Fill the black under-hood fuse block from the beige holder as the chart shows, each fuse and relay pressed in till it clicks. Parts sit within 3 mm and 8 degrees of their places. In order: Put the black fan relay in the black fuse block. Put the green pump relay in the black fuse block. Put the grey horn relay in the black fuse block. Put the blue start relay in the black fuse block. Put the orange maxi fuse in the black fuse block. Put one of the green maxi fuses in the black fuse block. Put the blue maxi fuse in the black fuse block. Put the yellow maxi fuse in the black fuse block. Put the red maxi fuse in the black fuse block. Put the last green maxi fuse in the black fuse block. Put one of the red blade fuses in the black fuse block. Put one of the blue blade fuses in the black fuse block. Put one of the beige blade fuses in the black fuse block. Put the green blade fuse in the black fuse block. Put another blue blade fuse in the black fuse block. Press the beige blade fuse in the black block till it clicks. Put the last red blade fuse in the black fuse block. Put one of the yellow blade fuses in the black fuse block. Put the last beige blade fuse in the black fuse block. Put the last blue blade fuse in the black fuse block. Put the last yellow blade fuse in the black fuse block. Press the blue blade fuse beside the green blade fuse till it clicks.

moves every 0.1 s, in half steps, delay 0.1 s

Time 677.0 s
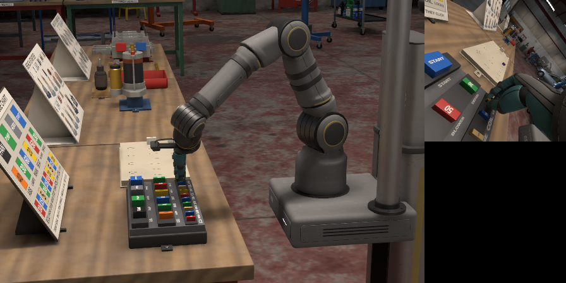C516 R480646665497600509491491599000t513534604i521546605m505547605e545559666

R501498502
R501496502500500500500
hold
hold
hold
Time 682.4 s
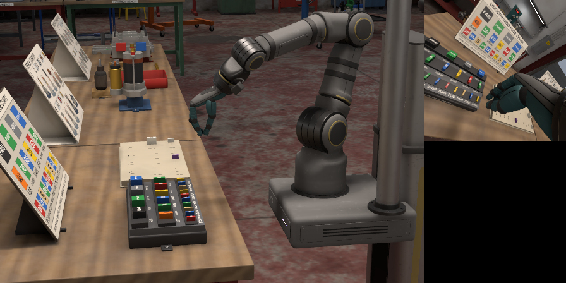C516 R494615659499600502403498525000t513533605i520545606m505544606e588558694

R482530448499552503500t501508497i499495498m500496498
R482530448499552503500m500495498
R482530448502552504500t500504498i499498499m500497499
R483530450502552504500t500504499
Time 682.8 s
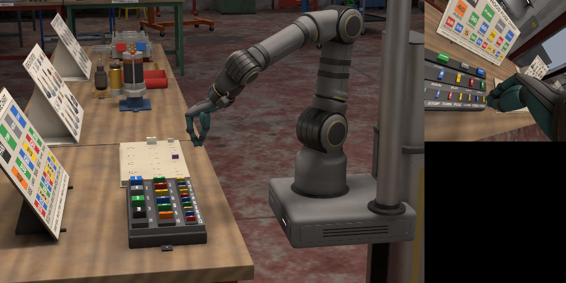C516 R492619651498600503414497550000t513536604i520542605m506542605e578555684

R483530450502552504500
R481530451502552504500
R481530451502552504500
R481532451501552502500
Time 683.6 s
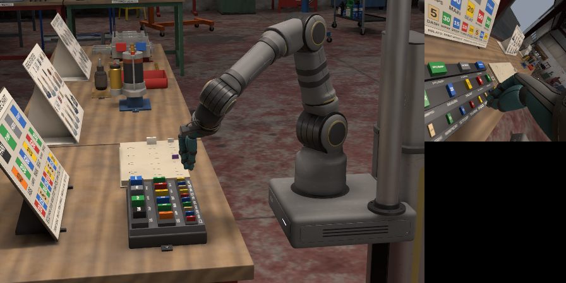C516 R487629636498600506453494588000t513536605i520542605m506542605e553557665

R490552473501550502500
R493554483501546502500
R495550491501534502500
R496542497
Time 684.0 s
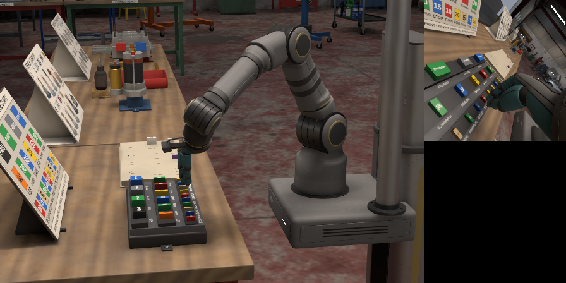C516 R485636631499600508478492597000t513536605i520542605m506542605e543563656

R497528499
R500518500
Rt501504498m499498499
hold
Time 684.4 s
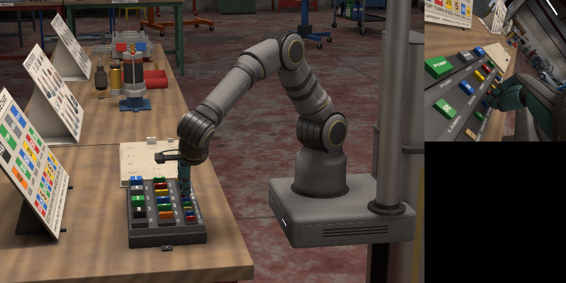C516 R485642630499600508487492599000t513536605i520542605m506542605e540566654

hold
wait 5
R498502501
R498506501
R498510501
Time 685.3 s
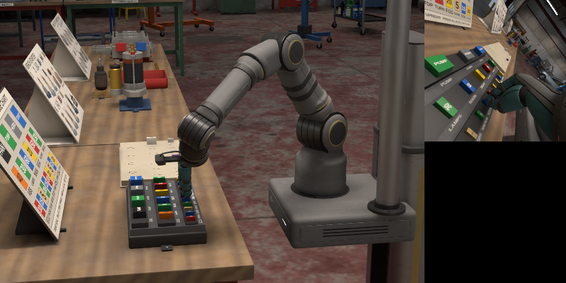C516 R485643630499600508487492599000t513536604i520542605m505542605e540566653

R498510501t500504499
R499512503
R498514501
R498516501
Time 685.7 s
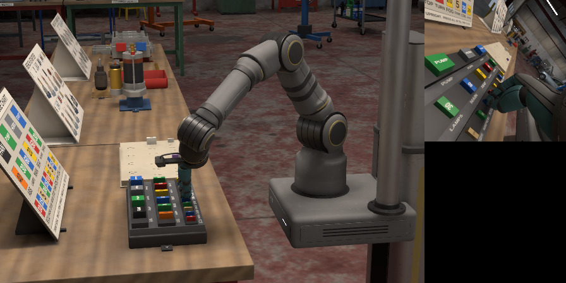C516 R485644630499600508487492599000t513535604i520542605m505541604e540566653

R498514501t501506498i500496499m500498500
Rt501510497i499495499m500497499
Rt501511496m500497499
Rt501512496i498495498m500497499
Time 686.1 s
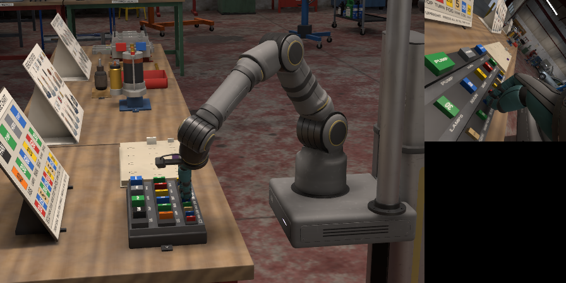C516 R485644631498600508487492599000t513535604i520540605m505539604e540566653

Rt501510496i499496498m500498499
Rt501511496m500497499
hold
Ri498495498
R497512499
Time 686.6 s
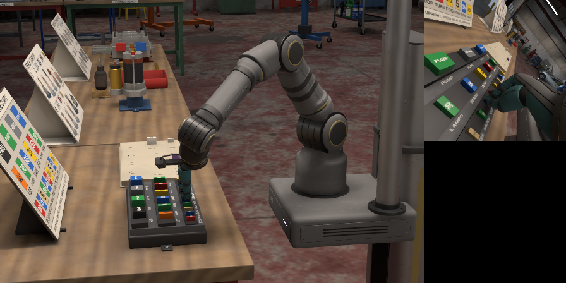C516 R485644631498600508487492599000t513536604i520541605m505539603e540566653

R497510499
R497504499
R498496501
R498488501
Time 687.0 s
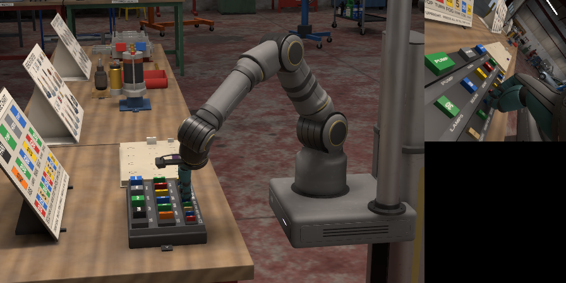C516 R485644630498600508487492599000t513536604i520541605m505539603e540566653

R498482501
R500480500
R500482500i499495498m499497498
R500488500
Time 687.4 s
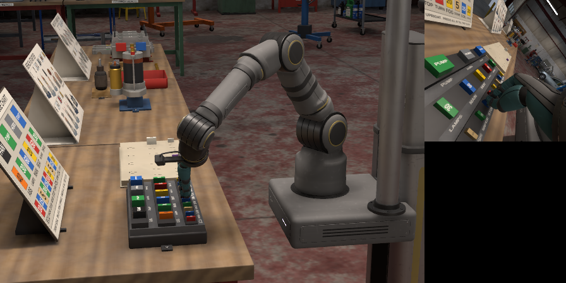C516 R485642630499600508487492599000t513536604i520541605m505540604e540566653

Ri498495498
R499496503
hold
hold
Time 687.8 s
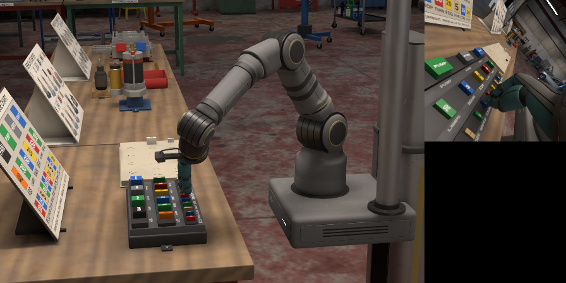C516 R485641630499600508487492599000t513537604i520541605m505540604e541565654

Rt500503499i500498499m501499500
Rt500502499m501500500
Ri500499500
Rt500501499i499500500m499501500
Rt500494500i501506501m500508501
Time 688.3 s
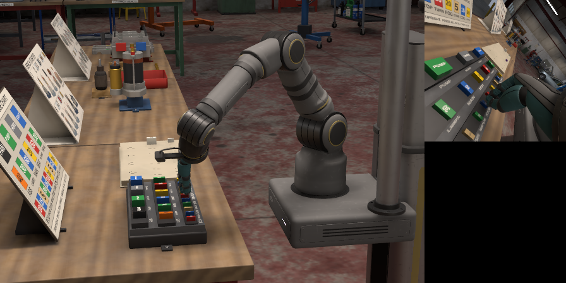C516 R485641630499600508487492599000t513536604i521542605m506541605e541565654

Rt499487500i500513500m500515501
Rt500485500i501516500m500516500
Rt500489500i500513499m500511500
Rt500495500m500504500
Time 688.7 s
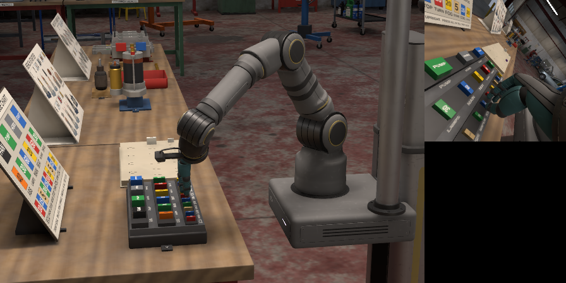C516 R485641630499600508487492599014t512526604i520551606m505554605e541565654

hold
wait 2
R498498501
R498494501
R498488501
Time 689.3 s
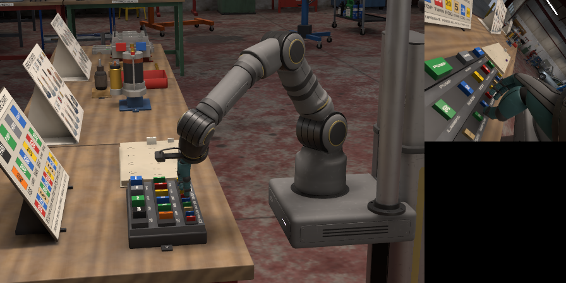C516 R485641630499600508487492599025t512521604i520559606m505558605e541565654

R501480502499494498500
R501472502499484498500
R501464506499472498500
R502460508499462498500
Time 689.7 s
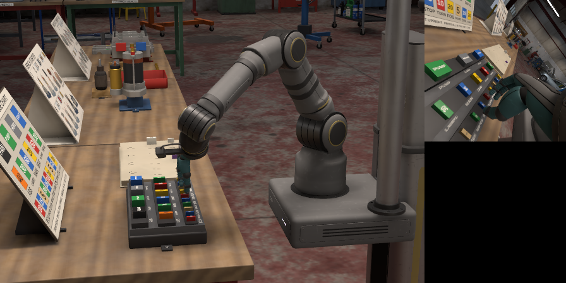C516 R485638630499600508483492598025t512521604i520559606m505558605e542565654

R501456511499458498500
R504452516499456498500
R506450520499454498500
R507450526499452498500
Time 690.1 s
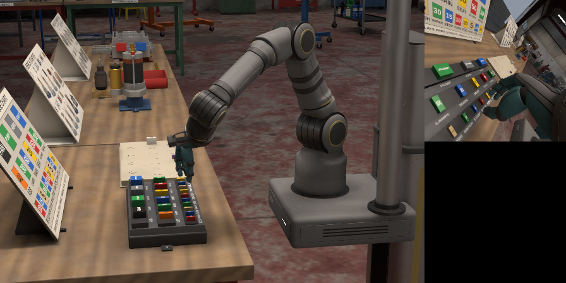C516 R485631632498600507462493592025t512521604i520559606m505558605e547560659

R510452531498452496500
R511454537498452496500
R513456541498452496500
R514458547499450498500
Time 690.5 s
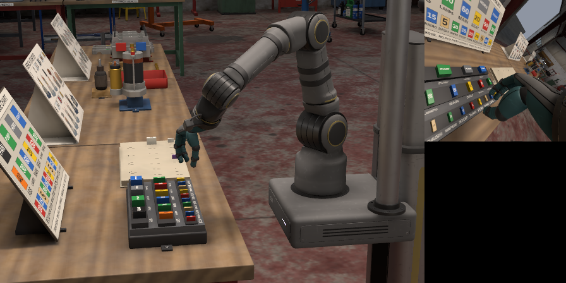C516 R487624636498600505440494580025t512521604i520559606m505558605e556556667

R515460551499450498500
R518462556497450499500
R518462560496450497500
R519464567498448496500
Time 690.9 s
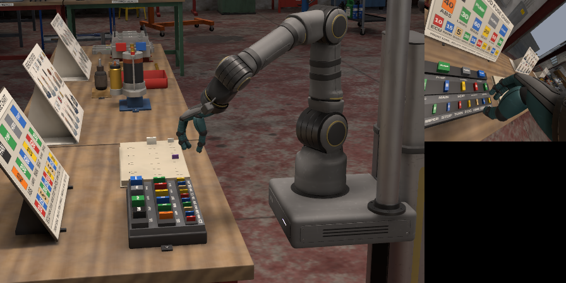C516 R489618643498600504421496561025t512521604i520559606m505558605e569554676

R521466570498448496500
R522470576499448498500
R524472576499448498500e575530578
R522476576499448498500
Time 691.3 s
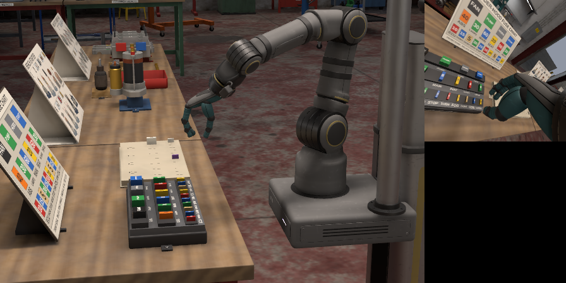C516 R493613654498600502407497538025t512521604i520559606m505558605e582556687

R520480568498446496500
R517486559498446496500
R514488549498446496500
R513490545499446498500e512544582
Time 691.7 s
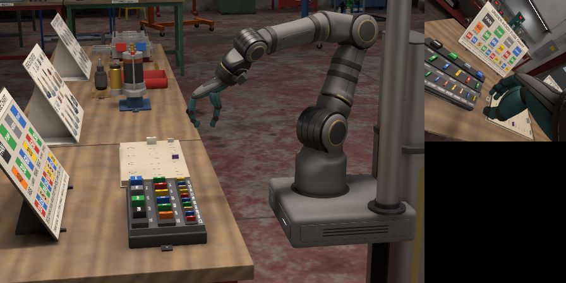C516 R496610664499600501401499511025t512521604i520559606m505558605e592561699

R510492536499454498500e501542579
Re493530560
R502500512
hold
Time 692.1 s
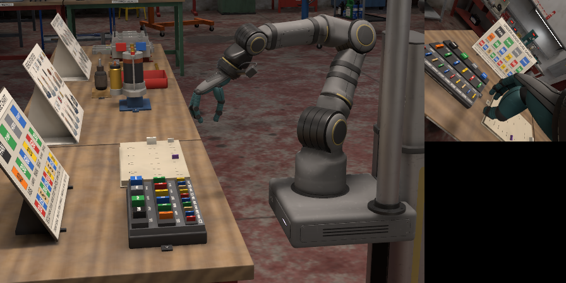C516 R498609669499600500401499488025t512521604i520559606m505558605e593567710

hold
hold
hold
hold
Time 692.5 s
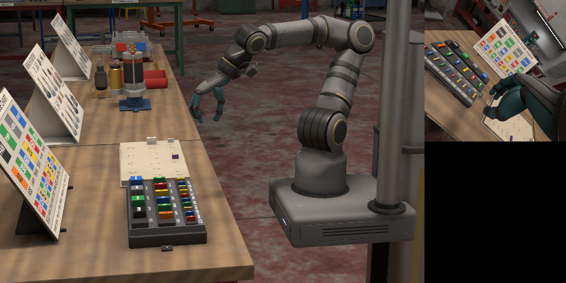C516 R498609670500600500401500487025t512521604i520559606m505558605e593568712

hold
hold
hold
hold
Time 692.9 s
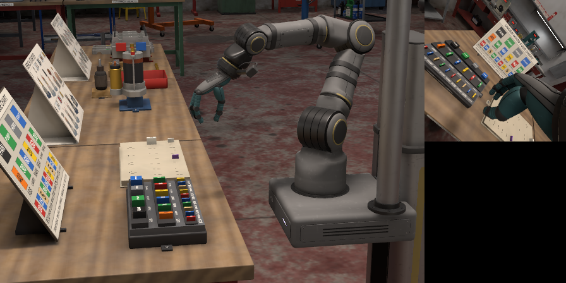C516 R498609670500600500401500487025t512521604i520559606m505558605e593568712

done
